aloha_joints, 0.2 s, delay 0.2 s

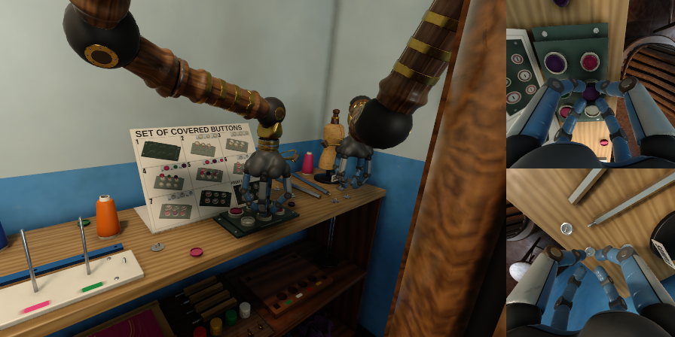R joints -18 22 62 87 -19 -97 33, 573 -501 63, 0 0 -100, 21 -98 0, 30, tips 0 -25 179, 25 0 179, 0 25 179, -25 0 179. L joints 13 54 -105 84 -126 74 -46, 529 -102 50, 0 0 -100, -62 -79 0, 34, tips 0 27 179, 26 0 179, -1 -27 179, -27 1 179. Torso joints 617. Base. Camera -100 281 392, 84 -45 -29, -46 -89 4
[0.222, 0.935, -1.837, 1.468, -2.206, 1.296, -0.809, 0.17, 0.000, 0.027, 0.179, 0.026, 0.000, 0.179, -0.001, -0.027, 0.179, -0.027, 0.001, 0.179, -0.320, 0.377, 1.087, 1.520, -0.335, -1.696, 0.580, 0.16, 0.000, -0.025, 0.179, 0.025, 0.000, 0.179, 0.000, 0.025, 0.179, -0.025, 0.000, 0.179, 0.617, 0.000, 0.000, 0.000]

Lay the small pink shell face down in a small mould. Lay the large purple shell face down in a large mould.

[0.220, 0.929, -1.842, 1.454, -2.210, 1.285, -0.814, 0.10, 0.000, 0.024, 0.178, 0.023, 0.001, 0.177, 0.000, -0.023, 0.177, -0.023, 0.000, 0.177, -0.304, 0.355, 1.075, 1.434, -0.312, -1.603, 0.549, 0.11, 0.000, -0.021, 0.177, 0.019, 0.000, 0.177, 0.000, 0.019, 0.177, -0.019, 0.000, 0.177, 0.617, 0.000, 0.000, 0.000]
